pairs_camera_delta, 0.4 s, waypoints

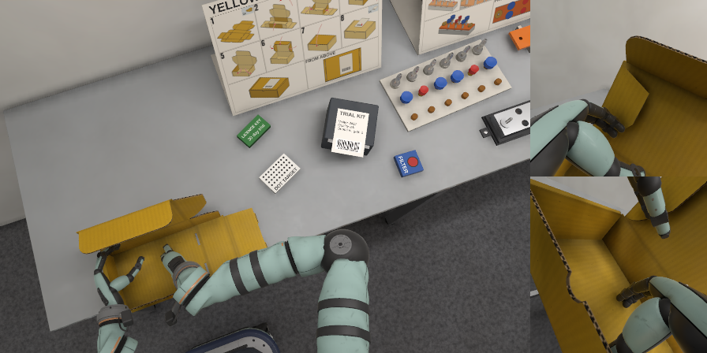R -200 217 1047, 2 33 94, -65 -72 27, 73, tips 13 -4 105, 18 82 105, 4 82 105. L -295 166 956, 43 -71 56, 89 44 -13, 48, tips 13 -8 105, 18 -66 105, 3 -70 105. Base. Camera 1932, 0 -28 -96

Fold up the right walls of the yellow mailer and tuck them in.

R: position x=+2 y=+0 z=+2 rotation rx=-3.0 ry=+1.6 rz=-0.4 grip=+5 thumb thumb_x=+0 thumb_y=+1 thumb_z=+0 index index_x=-1 index_y=+0 index_z=+0 middle middle_x=+0 middle_y=+11 middle_z=+2 | L: position x=+12 y=+55 z=-20 rotation rx=-2.8 ry=-1.0 rz=+2.1 grip=+1 thumb thumb_x=-1 thumb_y=+1 thumb_z=+0 index index_x=+0 index_y=-4 index_z=+0 middle middle_x=+0 middle_y=+0 middle_z=+0 | base forward=+0 left=+0 turn_left=+0.0
